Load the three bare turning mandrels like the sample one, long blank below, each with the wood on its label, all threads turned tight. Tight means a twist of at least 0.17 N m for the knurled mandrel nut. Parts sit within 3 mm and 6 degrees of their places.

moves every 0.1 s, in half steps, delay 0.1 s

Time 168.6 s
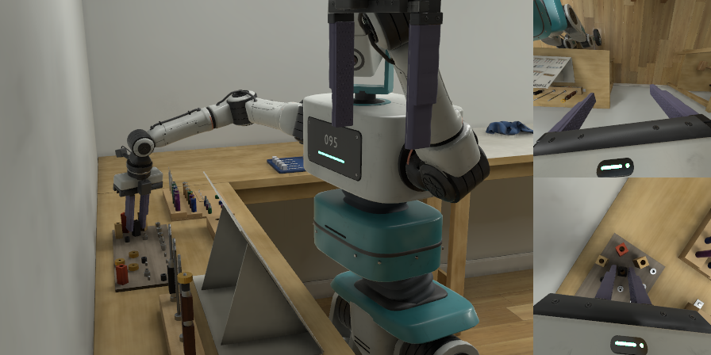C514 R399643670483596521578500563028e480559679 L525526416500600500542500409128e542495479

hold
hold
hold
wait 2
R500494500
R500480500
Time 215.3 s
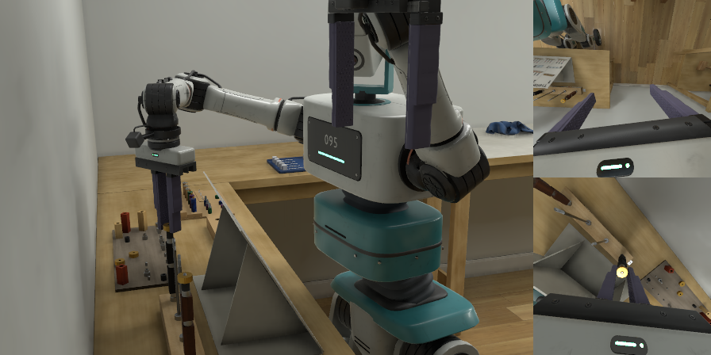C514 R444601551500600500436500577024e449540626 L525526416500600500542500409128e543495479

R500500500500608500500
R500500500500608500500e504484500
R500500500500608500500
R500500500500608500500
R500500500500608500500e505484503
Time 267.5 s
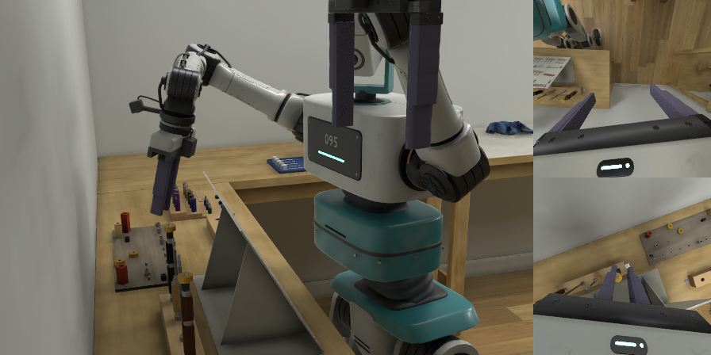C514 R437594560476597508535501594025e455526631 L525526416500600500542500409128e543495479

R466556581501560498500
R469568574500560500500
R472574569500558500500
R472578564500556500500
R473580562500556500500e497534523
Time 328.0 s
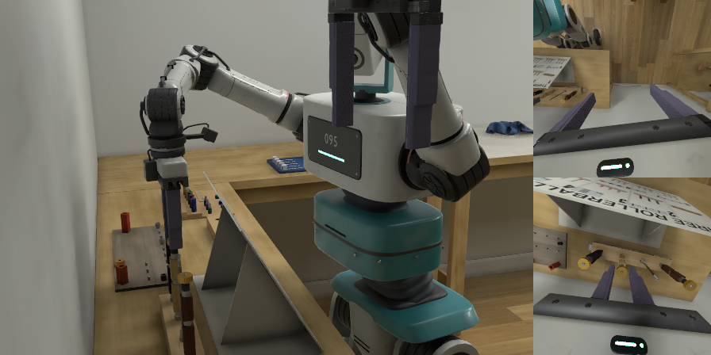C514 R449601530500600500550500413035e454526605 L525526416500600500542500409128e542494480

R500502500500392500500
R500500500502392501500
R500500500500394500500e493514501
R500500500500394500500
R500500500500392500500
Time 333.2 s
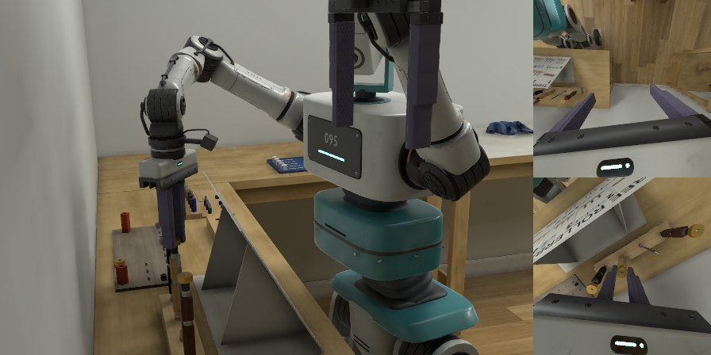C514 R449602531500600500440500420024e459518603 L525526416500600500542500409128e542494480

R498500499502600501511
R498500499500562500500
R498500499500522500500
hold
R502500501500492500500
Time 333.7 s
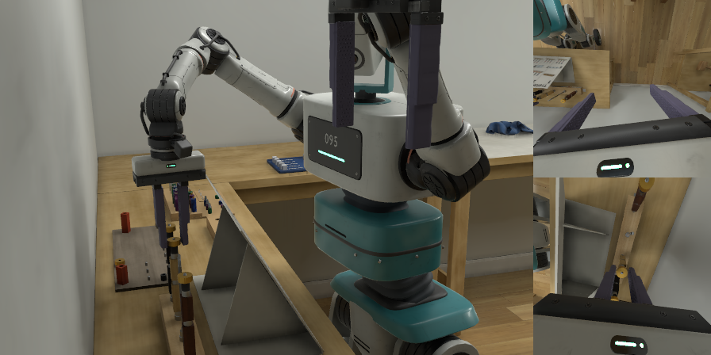C514 R449602530500600500406500467035e462515602 L525526416500600500542500409128e542494480

R502500501500454500500e494506504
R500502500500414500500
R500502500500396500500
R500500500500392500500e483524507
R499500502500392500500
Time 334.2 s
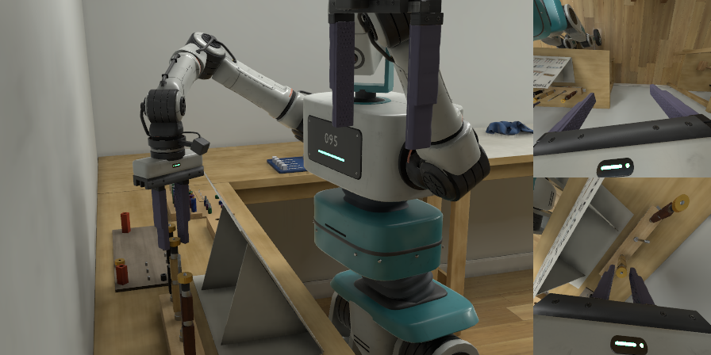C514 R449602530500600500436500423035e459518603 L525526416500600500542500409128e542494480

R500500500500394500500
R500500500500394500500e487522503
R500500500502394501500
R500500500502392501500
R500500500500392500500e490520502
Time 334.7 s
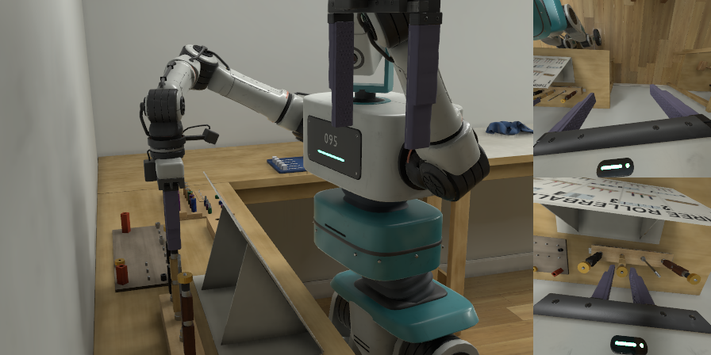C514 R449602530500600500541500409035e454526605 L525526416500600500542500409128e542494480

R500500500500394500500
R500500500500394500500
R500500500500392500500e492518503
R500502500500392500500
R502500501500392500500e494514499
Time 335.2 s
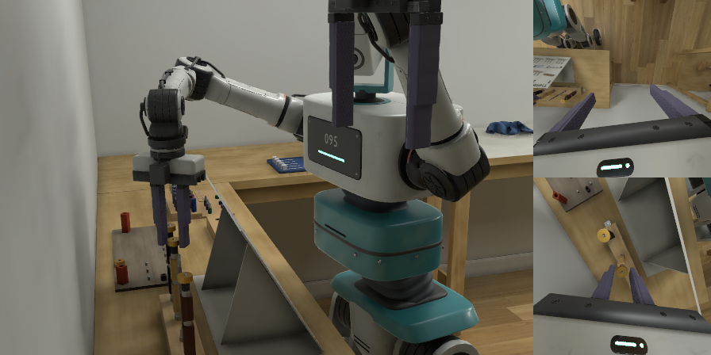C514 R449602530500600500599500487035e452532606 L525526416500600500542500409128e542494480

R500500500500394500500
R500500500500394500500
R500502500500392500500e495516497
R500500500500392500500
R500500500500394500500
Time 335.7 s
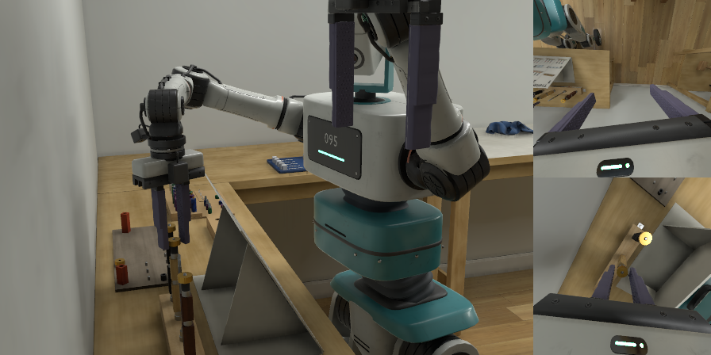C514 R449602530500600500564500577035e450536606 L525526416500600500542500409128e542494480

R500500500500394500500e496512498
R500500500499392502500
R500500500499392502500
R500500500500394500500e497510501
R500500500500394500500
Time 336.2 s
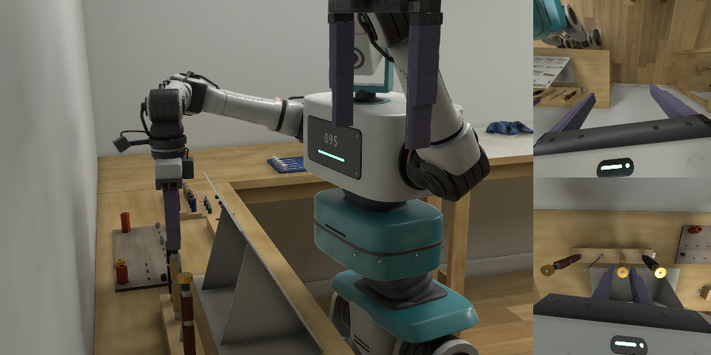C514 R449602531500600500469500595035e449540605 L525526416500600500542500409128e542494480

R500500500500392500500
R500500500500392500500e498508499
R498500499500400500465
R500500500500434500500
R500500500500472500500
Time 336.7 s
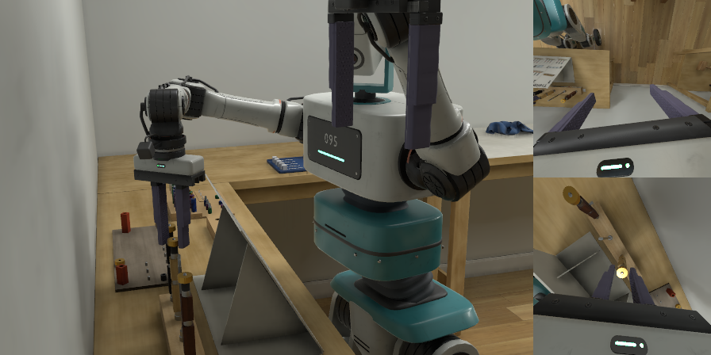C514 R449602530500600500404500530035e448543605 L525526416500600500542500409128e542494480

R500500500
hold
hold
hold
hold
R500502500500544500500
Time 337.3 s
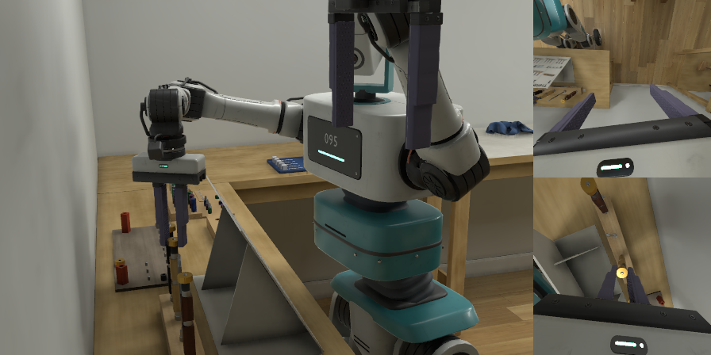C514 R449602530500600500403500524024e448543605 L525526416500600500542500409128e542494480

R500502500500590500500e503488499
R500502500500606500500
R500502500500608500500
R500502500500608500500e504486502
R500502500500608500500
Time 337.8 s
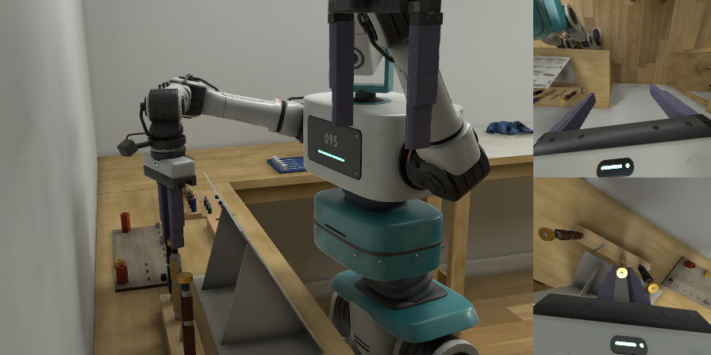C514 R449602531500600500452500588024e449541605 L525526416500600500542500409128e542494480

R501502498500608500500
R501502498500608500500e504484500
R501502498500608500500
R501502498500608500500
R501502498500608500500e506484501
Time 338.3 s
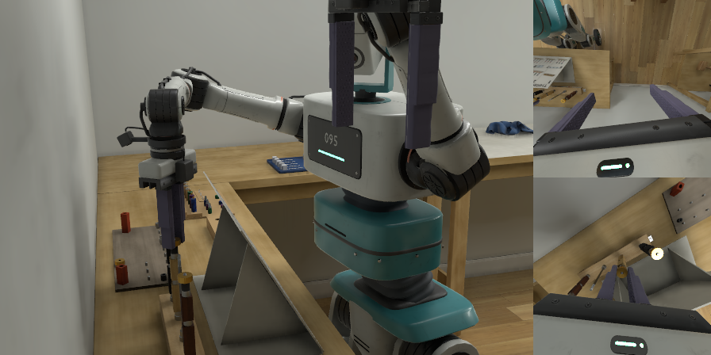C514 R449602531500600500559500581024e450536606 L525526416500600500542500409128e542494480

R501502498500608500500
R502502496500608500500
R502502496500608500500e507480499
R500502496500606500500
R499502497500606500500
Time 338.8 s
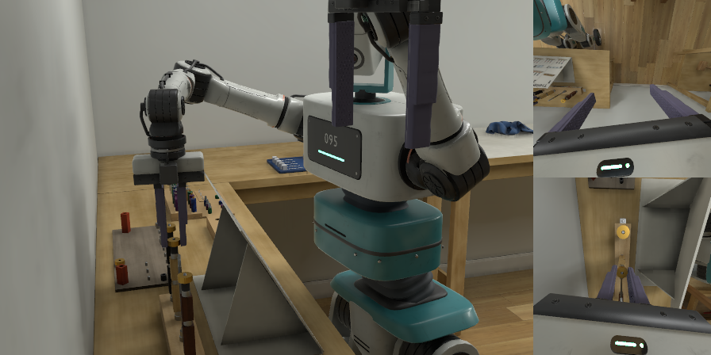C514 R449602531500600501600500493024e452531605 L525526416500600500542500409128e542494480

R499502497499608502500e509480500
R499502497499608502500
R499502497499608502500e511478496
R499500497499608502500
R497500496499608502500e512476495
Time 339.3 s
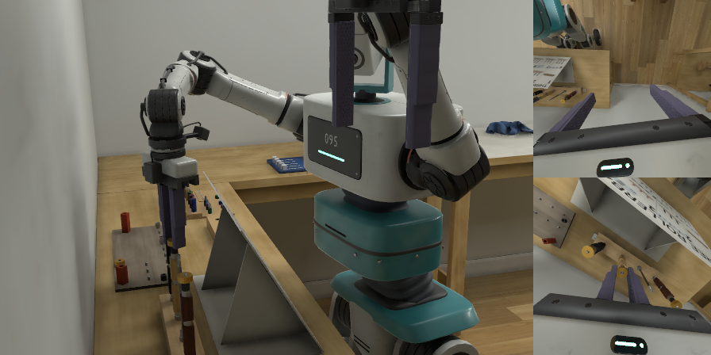C514 R449602531500600500546500411024e454526605 L525526416500600500542500409128e542494480

R497500496500608500500
R496502498500608500500e514476494
R498502499499608502500
R498500499499608502500
R498500499500608500500e518474491
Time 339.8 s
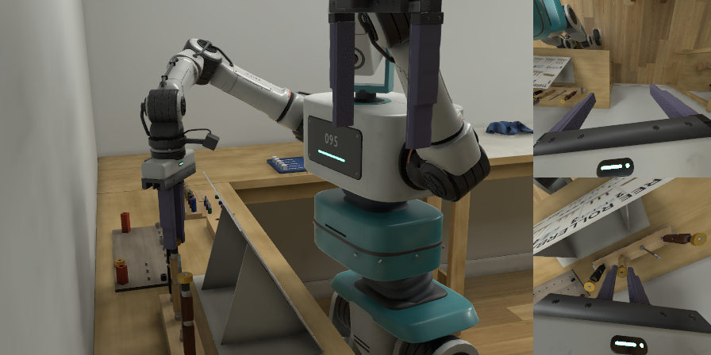C514 R449602531500600500449500414024e458520604 L525526415500600500542500409128e542494480

R498500499500608500500
R498500499500600500510
R498500499500562500500
R498500499500522500500
hold
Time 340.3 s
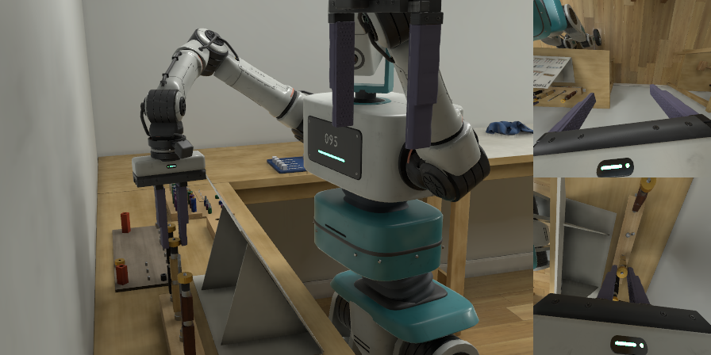C514 R449602530500600500406500466027e461515602 L525526416500600500542500409128e542494480

hold
hold
R502500501500492500500
R502500501500458500500e496504503
R499502502500420500500
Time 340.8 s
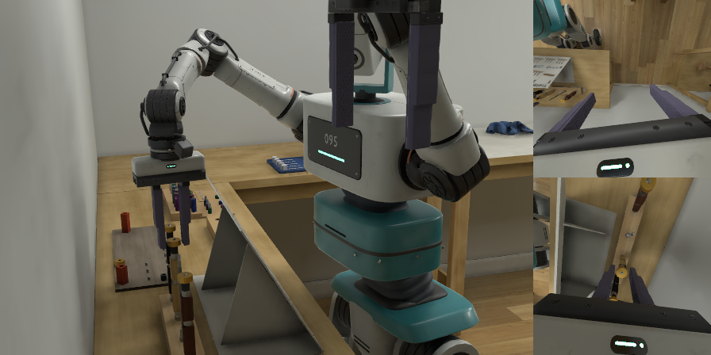C514 R449602530500600500411500454034e461516603 L525526416500600500542500409128e542494480

R500500500500402500500
R500500500500400500500e484522505
R500500500500400500500
R500500500500400500500
R500502500500400500500e489520504
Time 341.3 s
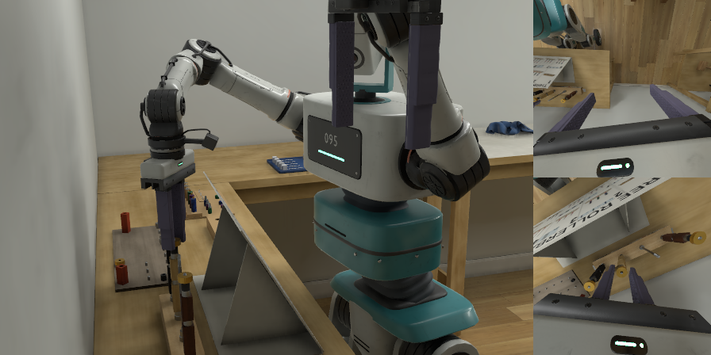C514 R449602530500600500485500401034e456523605 L525526416500600500542500409128e542494480

R500500500500400500500
R500500500500400500500
R500500500500400500500e490518502
R500500500500400500500
R500500500502400501500
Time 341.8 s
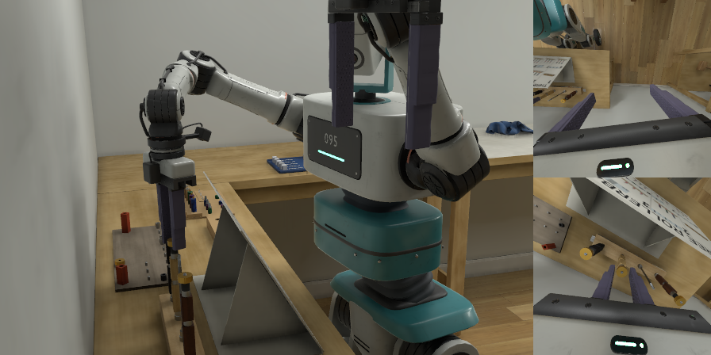C514 R449602531500600500571500430034e453528605 L525526416500600500542500409128e542494480

R500500500500400500500e493516501
R500502500500400500500
R500500500500400500500
R500500500500400500500e495516502
R500500500500400500500
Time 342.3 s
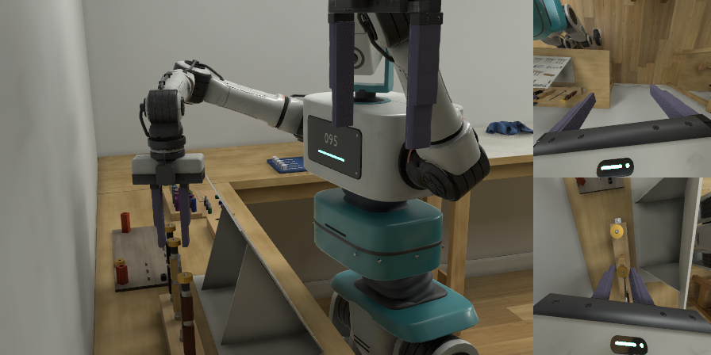C514 R449602530500600500599500517034e451533606 L525526416500600500542500409128e542494480

R500500500500400500500
R500500500500400500500e496512500
R500500500499400502500
R500500500500400500500
R500500500500400500500e496514500
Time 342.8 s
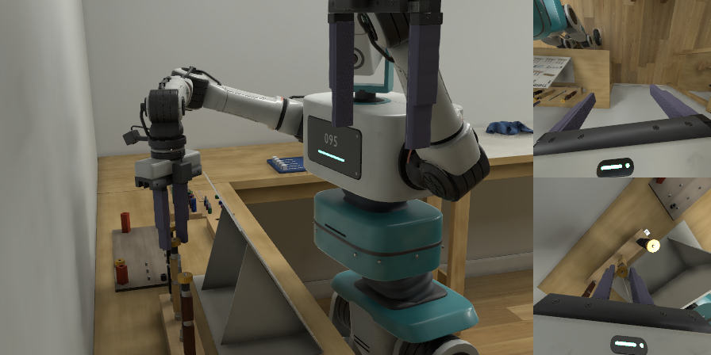C514 R449602531500600500544500590034e450537605 L525526416500600500542500409128e542494480

R500502500500400500500
R500500500500406500466e497508501
R500500500500438500500
R500500500500474500500
hold
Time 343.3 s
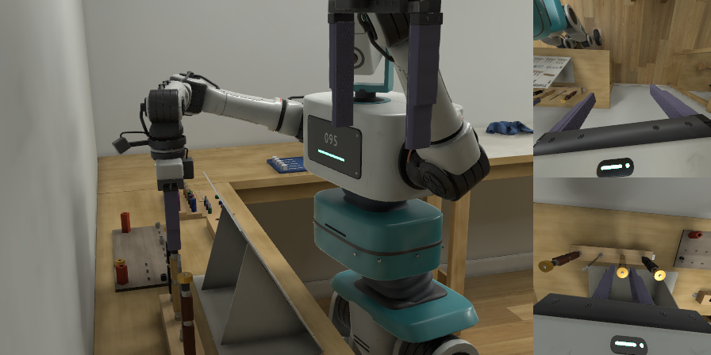C514 R449602531500600500479500598033e449539605 L525526416500600500542500409128e542494480

hold
hold
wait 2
R501500498500542500500
R501500498500586500500e504488502
R501500498500602500500
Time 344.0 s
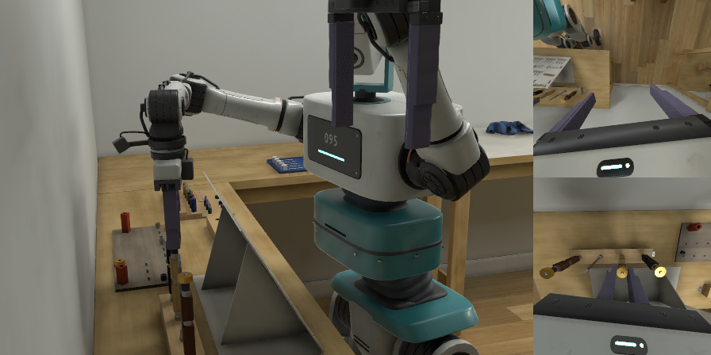C514 R449602531500600500510500599024e449538605 L525526416500600500542500409128e542494480

R499500497500604500500
R499500497499604502500e506482501
R499500497499604502500
R501500498500602500500
R499500497500602500500e506482501
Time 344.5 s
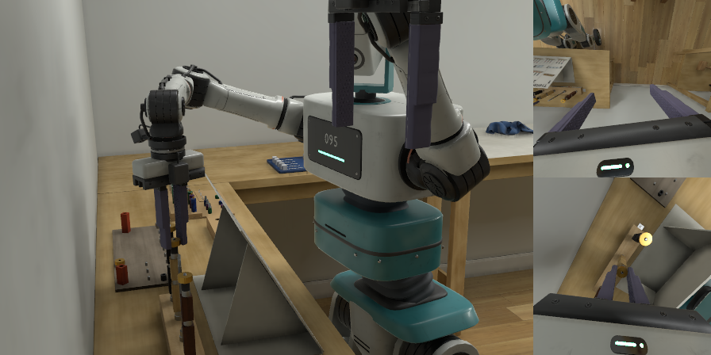C514 R449602531500600500588500547024e451535606 L525526416500600500542500409128e542494480

R499500497500604500500
R499500497500604500500
R499500497500604500500e509480500
R499500497499604502500
R499500497499604502500
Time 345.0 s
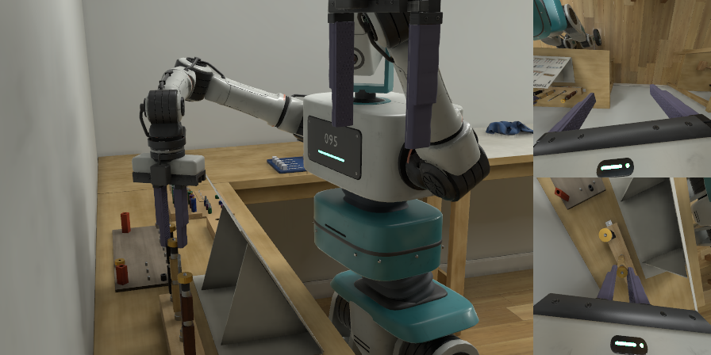C514 R449602531500600500588500453024e453530605 L525526416500600500542500409128e542494480

R500500500500604500500e509480500
R500500500500604500500
R500500500500604500500e511476496
R501500498500604500500
R503500499500606500500
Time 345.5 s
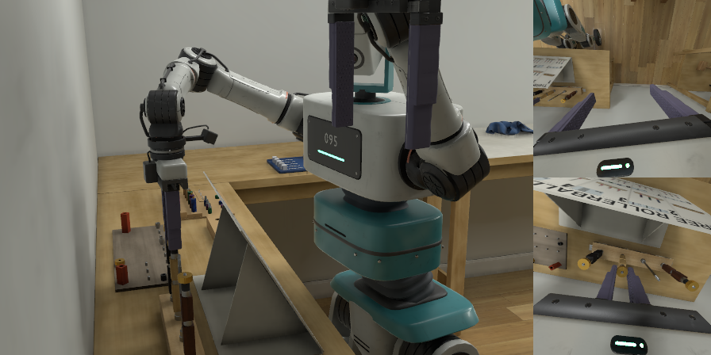C514 R449602531500600500512501401025e455524604 L525526416500600500542500409128e542494480

R503500499500606500500e515476496
R501500498500598500500
R498500499500562500500
R498500499499524502500
hold
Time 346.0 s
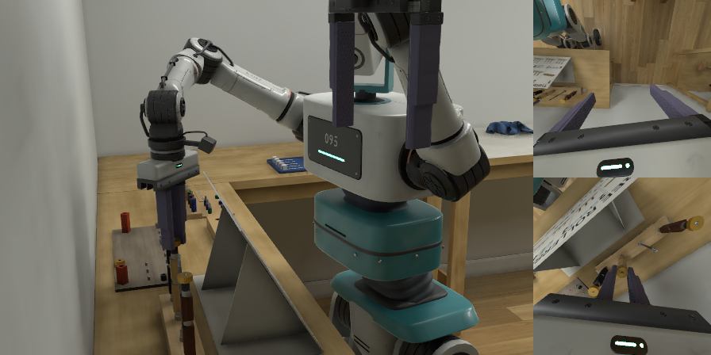C514 R449602531500600501448500414024e458520604 L525526416500600500542500409128e542494480

hold
R499500497498538499500
R499500497498574499500e513480496
R498500499500586500500
R498498499500582500500
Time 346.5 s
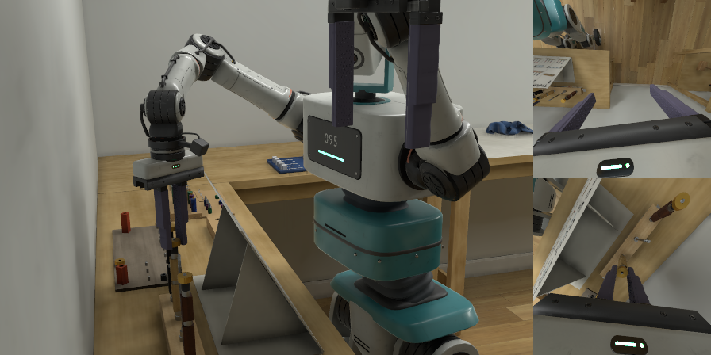C514 R449602531500600500418500443024e460517603 L525526416500600500542500409128e542494480

R498498499500552500500
R498500499499520502500
hold
hold
R498500499500500500511
hold
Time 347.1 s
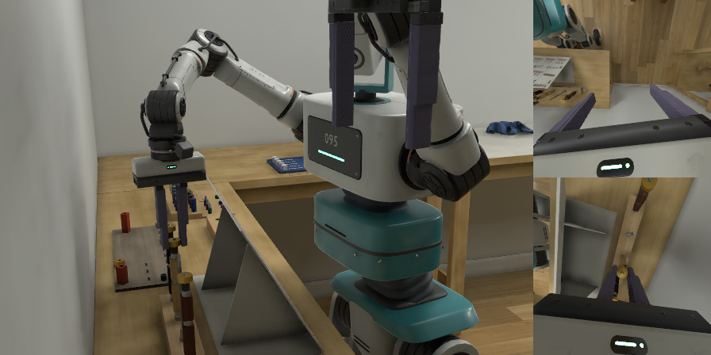C514 R449602531500600500407500464024e461516602 L525526416500600500542500409128e542494480

hold
R500500500
R502496501
R502484501
R500468504500498500500
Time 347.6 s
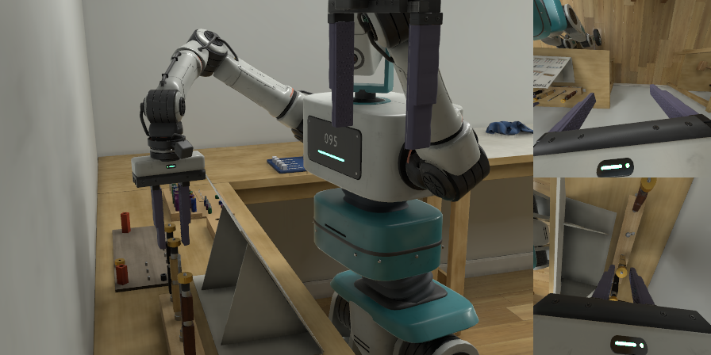C514 R449601531500600500407500464035e461515603 L525526416500600500542500409128e542494480

R493450523500488500500
R482444549500478500500e506482550
R471466575500466500500e498494571
R465494592500456500500e490512587
R458508600500452500500e487524592
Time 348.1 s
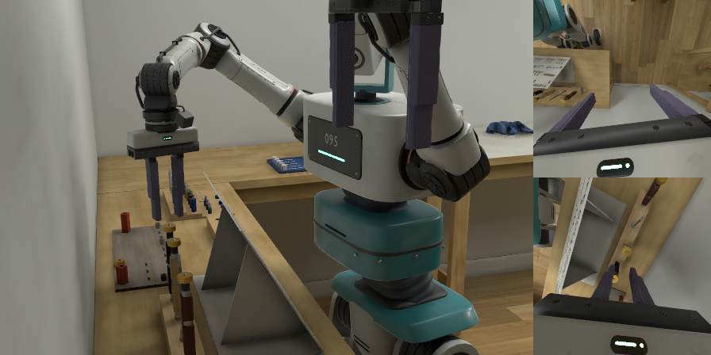C514 R443591546500600499419499442035e461514619 L525526416500600500542500409128e542494480

R457510602503452499500e492528590
R460512601503450499500e497532586
R461516599502450501500e502534584
R461520599502452501500e507536580
R461522599502452501497e511540575
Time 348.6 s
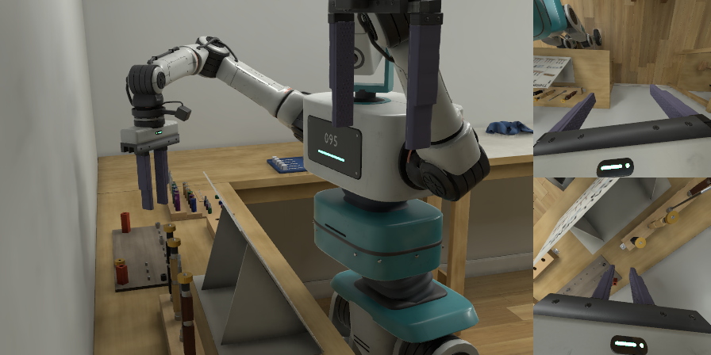C514 R432595573500600499453499412035e461523643 L525526416500600500542500409128e542494480

R462524597502452501497e514542570
R462526597502450501500e517542564
R462528597503450499500e518542558
R463530596502452501500e519550556
R460530596502452501500e521546551
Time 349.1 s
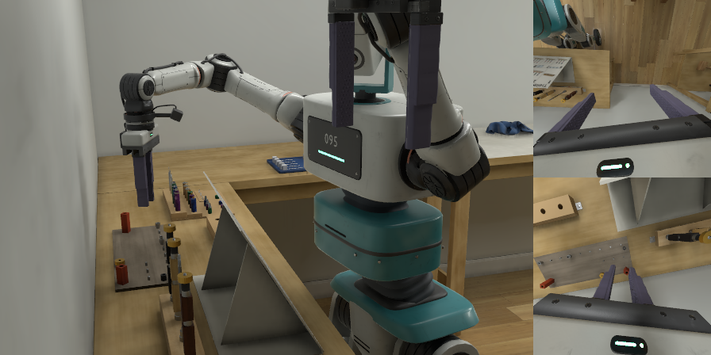C514 R422602600500600500497500400032e466536661 L525526416500600500542500409128e542494480

R460528596502452501500e521538542
R462528597502452501500e523534539
R460528596500450500500
R460528596500450500500
R463528596502450501500
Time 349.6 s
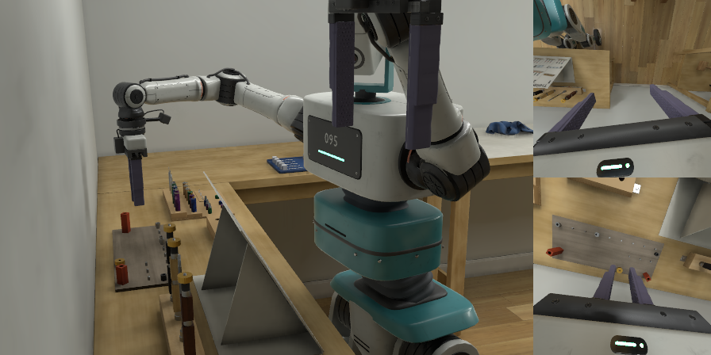C514 R411610627501600499542499409032e472546671 L525526416500600500542500409128e542494480

R463528596502452501500
R460528596502452501500
R460528596501450503500
R460530596501450503500
R460530596502452501500
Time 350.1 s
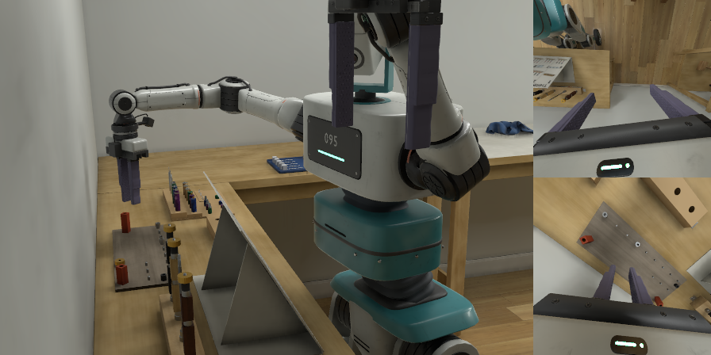C514 R401618653500600499578499437032e473551674 L525526416500600500542500409128e542494480

R461528595502452501497
R460528592501452503500
R464530585501456503500
R474532556501470503500
R486530524504484502500
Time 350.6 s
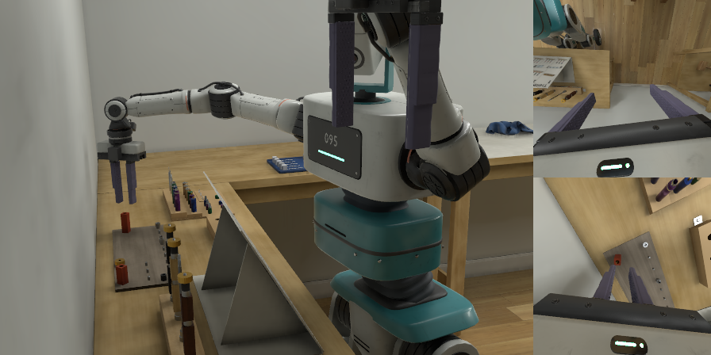C514 R392627676501600499596499472029e466553667 L525526416500600500542500409128e542494480

R493518505
R497506501
R500500500499500502500
R500500500
hold
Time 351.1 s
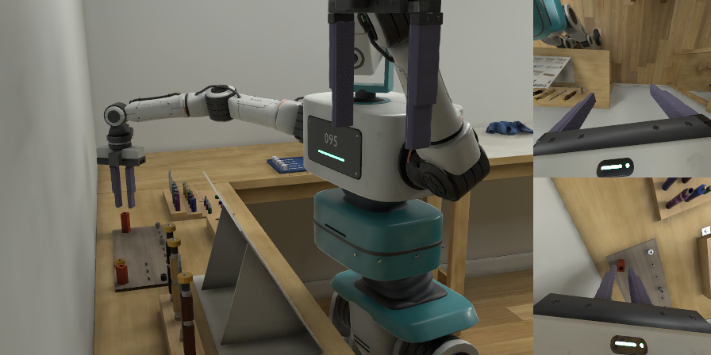C514 R392629677500600500597500474029e466554667 L525526416500600500542500409128e542494480

hold
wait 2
R498510499500494500500
R496522500500490500500
R496534500
R497538501500498500500
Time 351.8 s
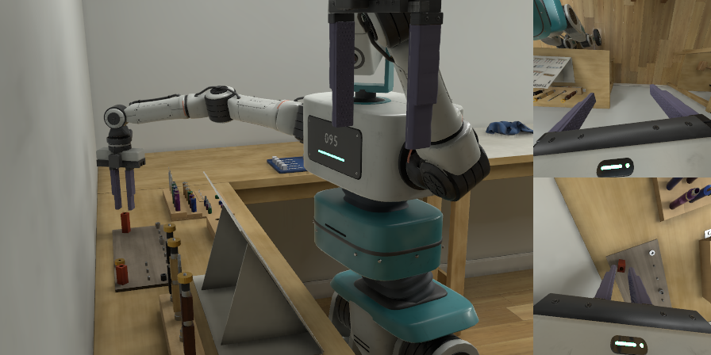C514 R391632677500600500598500479029e465556666 L525526416500600500542500409128e542494480

R500534500500498500500
R500526500e496504494
R500514500
hold
hold
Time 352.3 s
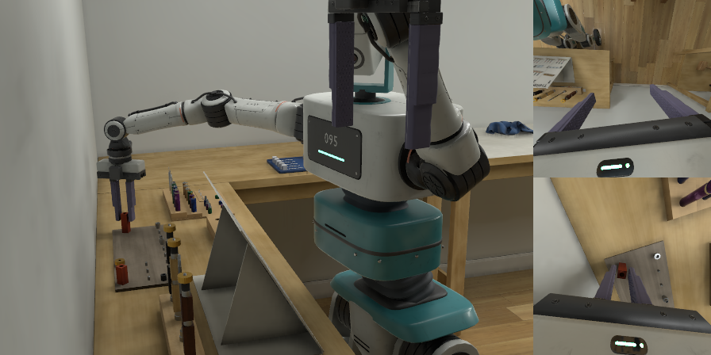C514 R391639677500600500598500480029e464557665 L525526416500600500542500409128e542494480

R500500500500500500471
hold
hold
hold
hold
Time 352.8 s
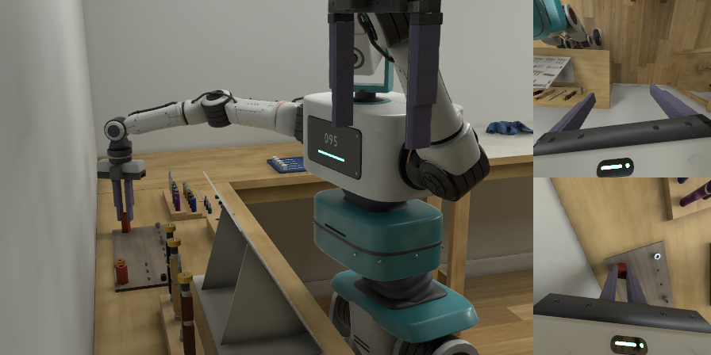C514 R391639677500600500598500479018e464557665 L525526416500600500542500409128e542494480

hold
R500496500
R500482500
R502466496500498500500
R511450474500492500500
R519440449500482500500
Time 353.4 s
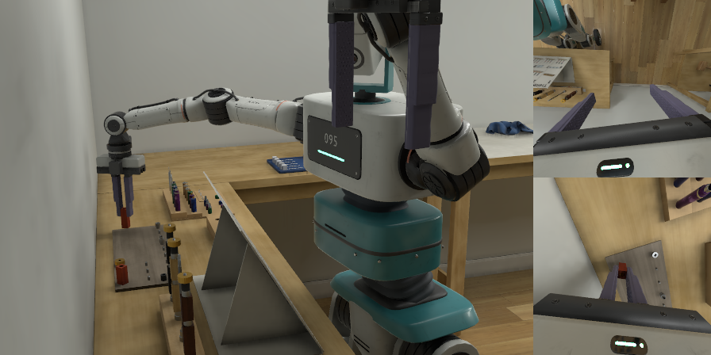C514 R392632675500600500598500482018e466555667 L525526416500600500542500409128e542494480

R530444428501474498500
R537454413501470498500
R538460407498468499500e524486519
R538460407498466499500
R539460405499466497500
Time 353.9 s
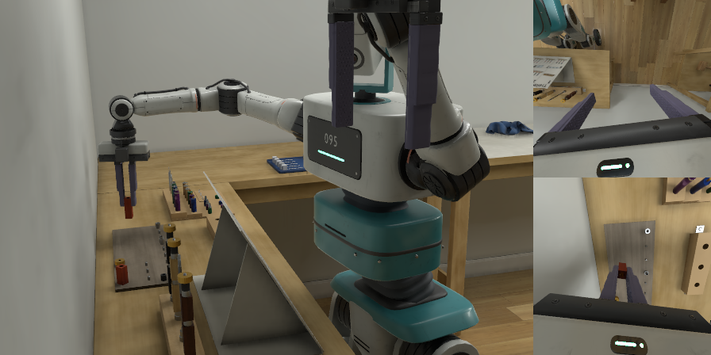C514 R401619652499600501599501510018e473551674 L525526416500600500542500409128e542494480

R538460407499466497500
R538460407499466497500
R538460407499468497500
R538460407498468499500
R538460407498466499500e484472478
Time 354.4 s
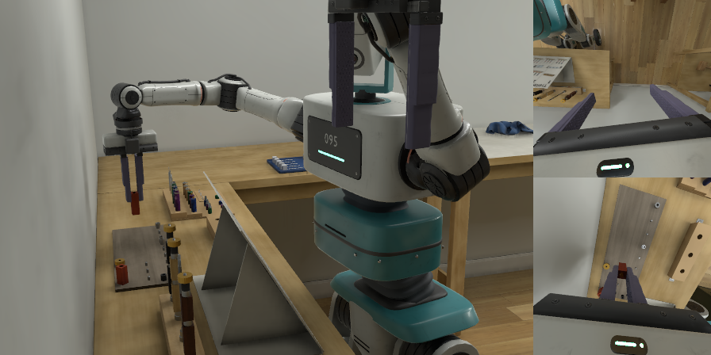C514 R411608627499600501591500541018e471547671 L525526416500600500542500409128e542494480

R538460407499466497500e480468472
R538458407499468497500e477468466
R538460407498468499500e475468461
R536458406498466499500e475466456
R535460408498466499500e475464452
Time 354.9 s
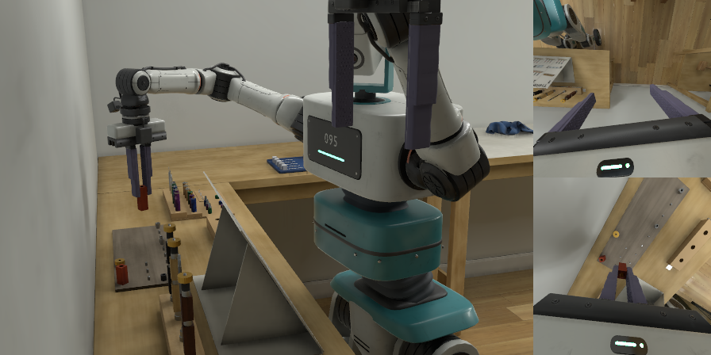C514 R421597601500600501574500568018e465538661 L525526416500600500542500409128e542494480

R537460409498468499500e477464448
R538460407498468499500e478464442
R538462407500466500500e480466438
R537466404500466500500e481468432
R537472404498468499500e482472428
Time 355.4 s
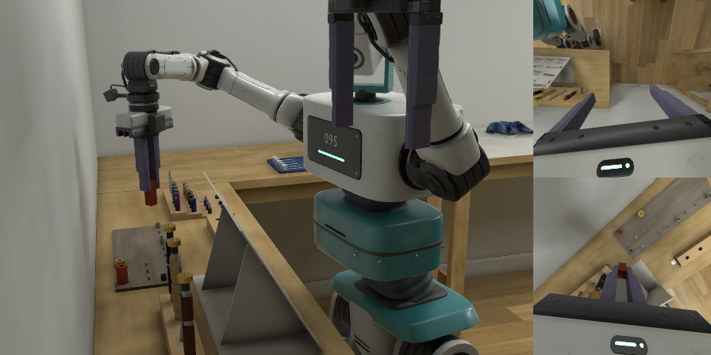C514 R430587578500600501552499586018e460530649 L525526416500600500542500409128e542494480

R538480403498468499500e484476425
R541488402498466499500e486480421
R542496400498466499500e488486418
R540502399497466501500e491490415
R539508401499466502500e497494413
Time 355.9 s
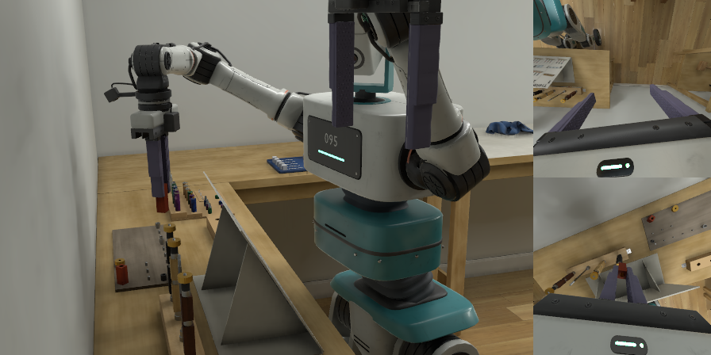C514 R442583548500600501519499598018e455523622 L525526416500600500542500409128e542494480

R539510401500468500500e500498411
R539510401498468499500e504502408
R539508401498468499500e509506411
R539508405497468501500e515510409
R536508411497470501500e520510416
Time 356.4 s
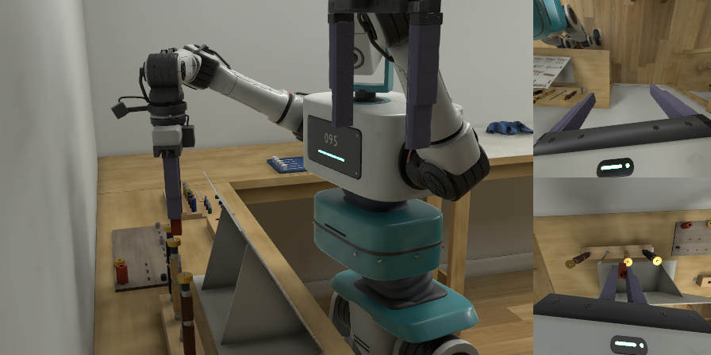C514 R453586521500600501488499599018e457524596 L525526416500600500542500409128e542494480

R527506433499478502500
R517504457499486502500
R508502479498492499500
hold
hold
